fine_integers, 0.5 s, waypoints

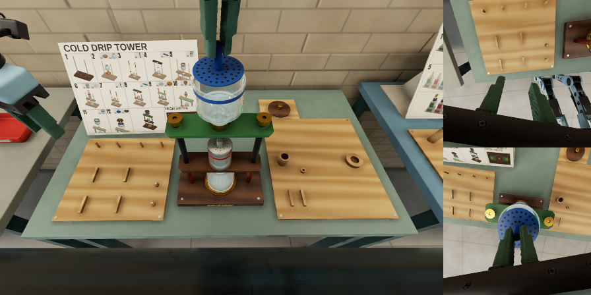R 441 5 434, 16 6 -98, 35 -94 0, 11. L 416 321 294, 1 0 -100, -33 -94 0, 39. Base. Head 0 55. Camera 177 0 573, 57 0 -82, 0 -100 0
44067,479,43364,-30511,-5546,-2674,1068,41625,32141,29435,-30940,5267,-133,3949,0,0,0,-13,9603

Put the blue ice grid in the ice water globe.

44243,351,42121,-30427,-5511,-2690,0,41631,32134,29431,-30941,5267,-135,3949,18,-5,1,-10,9602
